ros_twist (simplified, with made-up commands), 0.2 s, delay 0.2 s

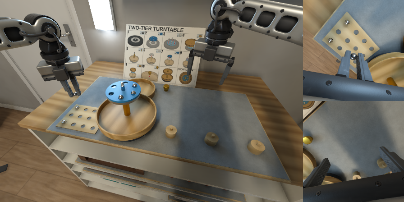R 538 -222 172, 0 0 -100, -59 -81 0, 110. L 513 257 132, 0 0 -100, 31 -95 0, 15. Base. Camera 124 -4 422, 75 -4 -66, -5 -100 0

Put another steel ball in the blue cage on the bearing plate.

right_twist: {linear: {x: 0.000, y: 0.000, z: 0.000}, angular: {x: 0.00, y: 0.00, z: 0.00}}
right_gripper: {position: 0.110}
left_twist: {linear: {x: -0.009, y: -0.194, z: 0.101}, angular: {x: 0.00, y: 0.00, z: 0.00}}
left_gripper: {position: 0.011}
cmd_vel: {linear: {x: 0.000, y: 0.000}, angular: {z: 0.00}}
